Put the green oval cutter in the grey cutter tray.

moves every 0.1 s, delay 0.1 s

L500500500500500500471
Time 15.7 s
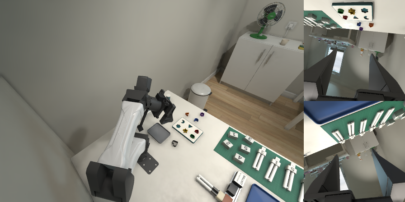C544 R638637253538556573424475559075 L518626353579554530465500594075

L506504498498498503500
L517510495496495507500
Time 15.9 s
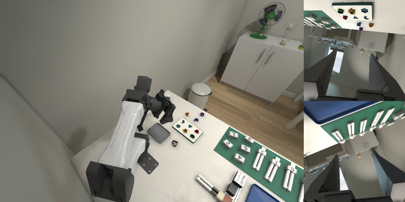C544 R638637253538556573424475559075 L518626353579554530465500594064

L527515493493492510500
L535518491492490512500
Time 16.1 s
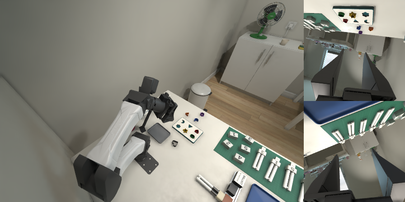C544 R638637253538556573424475559075 L522628352574559531461501592046

L539521489491489513500
L539523488492489514500
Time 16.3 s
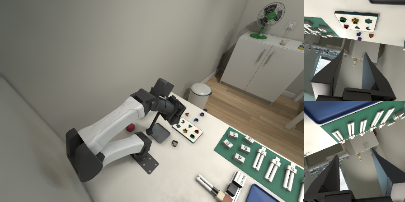C544 R638637253538556573424475559075 L529632350567567532454503589046

L538526488491490514500
L537530489491490515500
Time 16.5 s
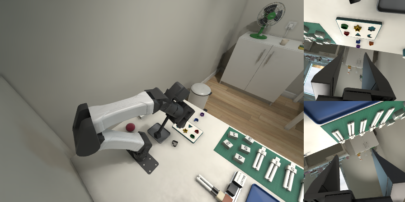C544 R638637253538556573424475559075 L536636348558574533447503585046

L533532490492490514500
L529535491492490514500
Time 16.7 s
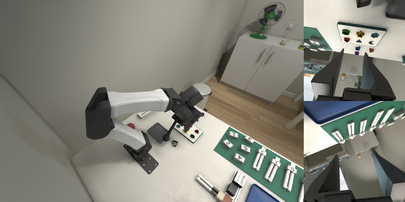C544 R638637253538556573424475559075 L543642346549581532441503581046

L522533492493491512500
L515528494494493510500
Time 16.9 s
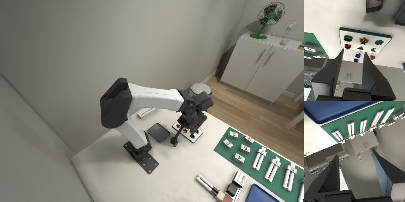C544 R638637253538556573424475559075 L548649344539587530436502577046

L509519497497496507500
L504509499499498504500
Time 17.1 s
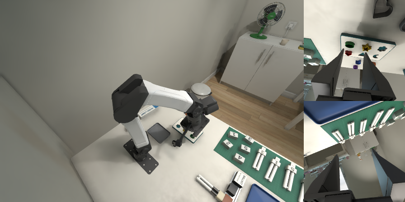C544 R638637253538556573424475559075 L551654343533590529433501574046

hold
hold
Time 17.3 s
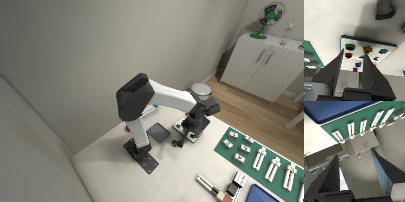C544 R638637252538556573424475559075 L551655342531591528432500573046

L501501501
L507504501501499499500
L513507501502498497500
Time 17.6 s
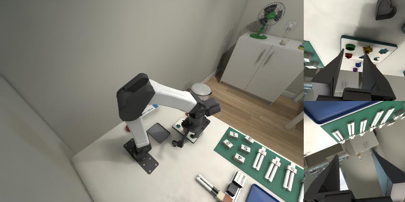C544 R638637253538556573424475559075 L551655342530591528432500573046

L515510502502498496500
L512513502502498497500
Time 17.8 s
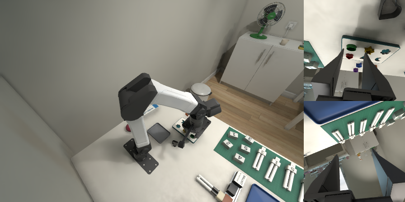C544 R638637253538556573424475559075 L553656343532590529432500573046

L508513502502499498500
L504511502502499498500
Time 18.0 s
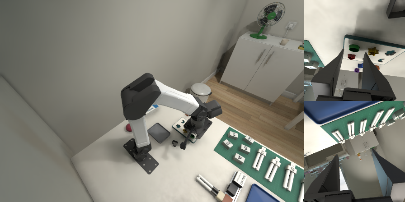C544 R638637253538556573424475559075 L556659343533589531431501572046

L502507502
hold
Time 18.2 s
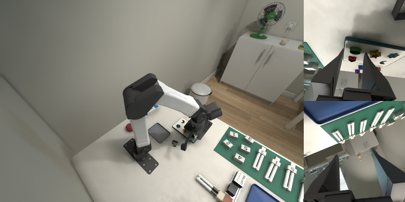C544 R638637253538556573424475559075 L557661343534588532431501572046

hold
hold
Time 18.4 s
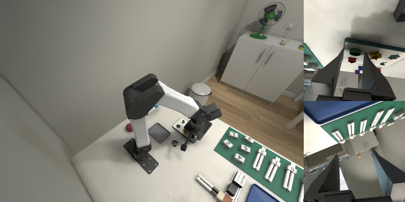C544 R638637253538556573424475559075 L557661343534588532431501572046

L500501500500499500476
hold
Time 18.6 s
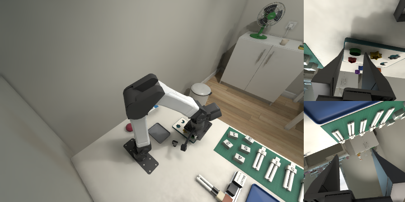C544 R638637253538556573424475559075 L557661343534588532431501572045

L500500501
L500500501500500500495
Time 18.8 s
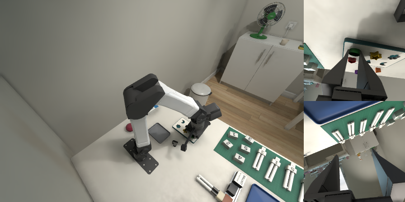C544 R638637253538556573424475559075 L557662343534588532430501572024

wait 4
L500496500
L500491500
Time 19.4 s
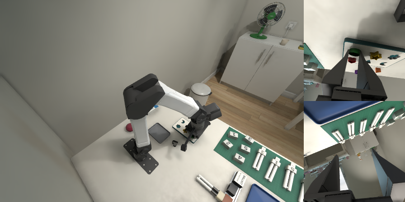C544 R638637253538556573424475559075 L557661343534588532430501572024

L500486500
L500481500
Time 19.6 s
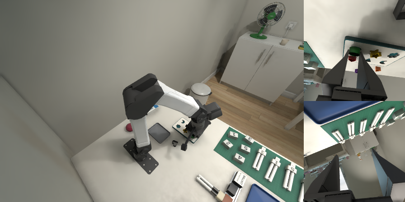C544 R638637253538556573424475559075 L557660343534588532430501572024

L499477500
L499475499
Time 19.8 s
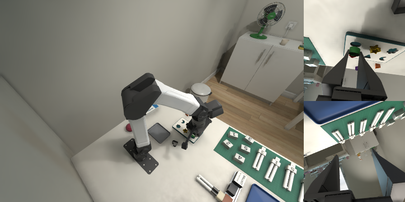C544 R638637253538556573424475559075 L557656344534588532430501572024

L499482499
hold
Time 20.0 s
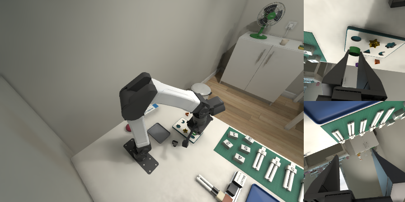C544 R638637253538556573424475559075 L557651343535588532430501572024

hold
hold
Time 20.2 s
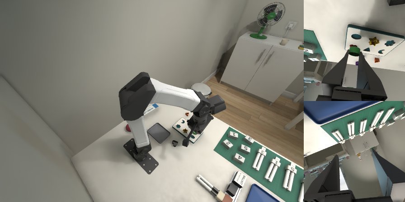C544 R638637253538556573424475559075 L557651343534588532430501572024

L489499502500495500500
L477500505500490500500
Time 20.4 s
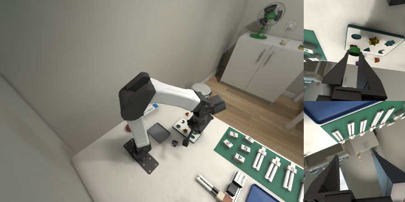C544 R638637253538556573424475559075 L557650344534588532430501571024

L466500507499485500500
L460500509499482500500
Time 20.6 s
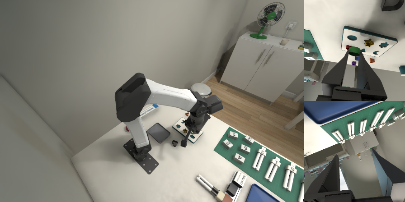C544 R638637252538556573424475559075 L552650345532588535425501566024

L457500509499481500500
L454500509499480501500
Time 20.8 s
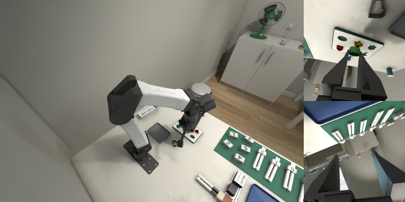C544 R638637253538556573424475559075 L544650346528588537418502557024

L453500509499480501500
L452501510499480500500
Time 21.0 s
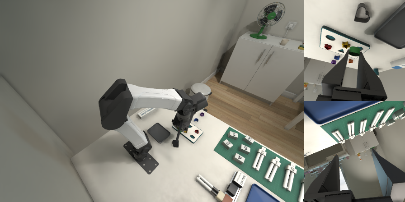C544 R638637253538556573424475559075 L536650348523589540411502546024

L453502509499480500500
L454504508499480500500
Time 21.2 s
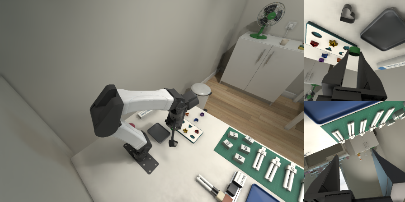C544 R638637252538556573424475559075 L527650350517589542406502534024

L460511507499480500500
L467518505499482500500
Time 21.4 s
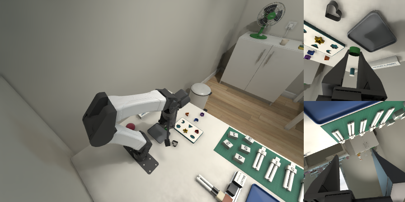C544 R638637252538556573424475559075 L518651352512589543403502522024

L479523502499486500500
L490524501499490499500
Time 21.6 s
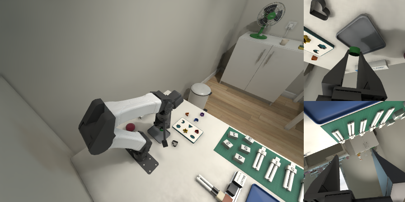C544 R638637253538556573424475559075 L512655353506590544401502511024

L497521501500494499500
L499515501
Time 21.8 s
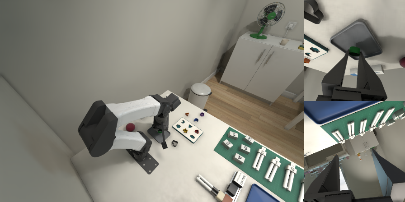C544 R638637253538556573424475559075 L511659353504590543400502506024

hold
L500504501
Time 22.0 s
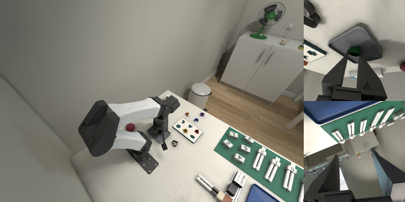C544 R638637253538556573424475559075 L511662353504590543400502505024

hold
hold
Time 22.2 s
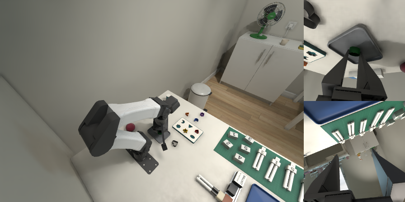C544 R638637253538556573424475559075 L510662353504590543400502505024

L501501501500499500521
hold
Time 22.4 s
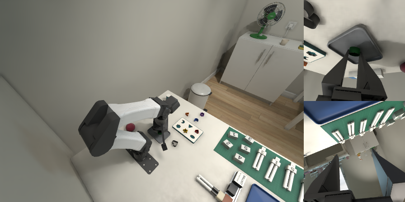C544 R638637253538556573424475559075 L510662353504590543400502505024

hold
L501500502
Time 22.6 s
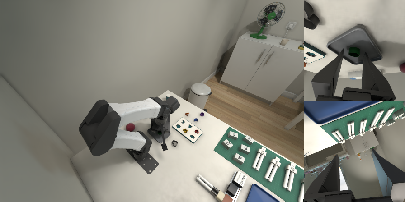C544 R638637253538556573424475559075 L510662353504590543400502505045

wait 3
L500492501
L500484501
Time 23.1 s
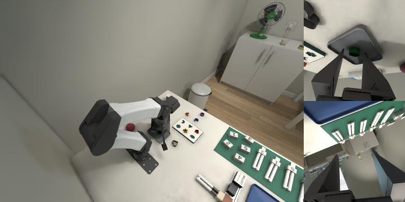C544 R638637253538556573424475559075 L511662353504590543400502504045

L500473498
L499466494
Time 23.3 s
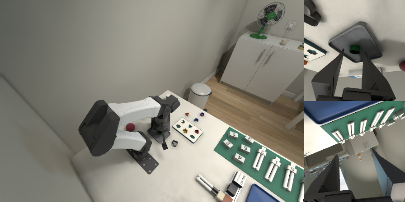C544 R638637253538556573424475559075 L511660353504590543400502504045

L498460489
L498458486
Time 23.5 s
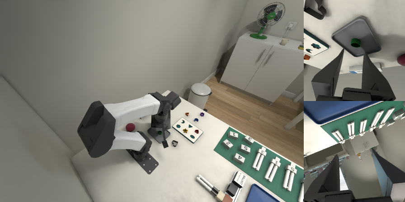C544 R638637253538556573424475559075 L511654352504590543400503505045

L498462486
L498468489
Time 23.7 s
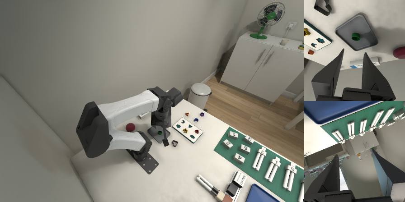C544 R638637253538556573424475559075 L511646350504590543400503504045

L498481493
L499491497
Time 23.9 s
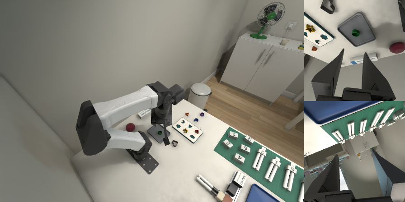C544 R638637253538556573424475559075 L511640347504590543400503504045

hold
hold
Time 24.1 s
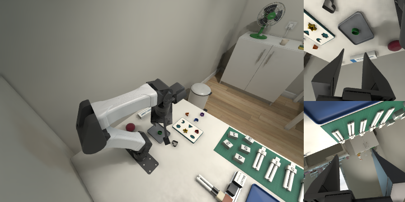C544 R638637253538556573424475559075 L511638347504590543400502504045

hold
hold
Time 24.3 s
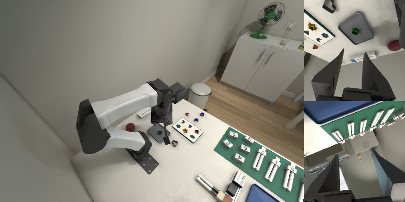C544 R638637253538556573424475559075 L511637347504590543400502505045

hold
hold
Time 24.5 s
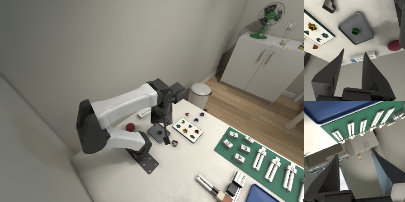C544 R638637253538556573424475559075 L511637347504590543400502505045

hold
hold
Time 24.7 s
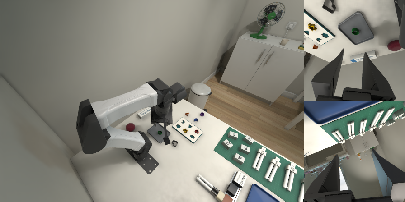C544 R638637253538556573424475559075 L511637347504590543400502505045

hold
hold
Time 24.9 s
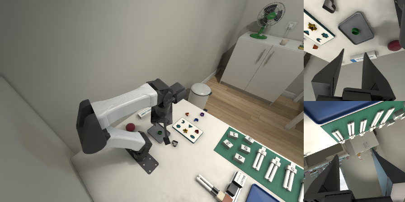C544 R638637253538556573424475559075 L511637347504590543400502505045

done
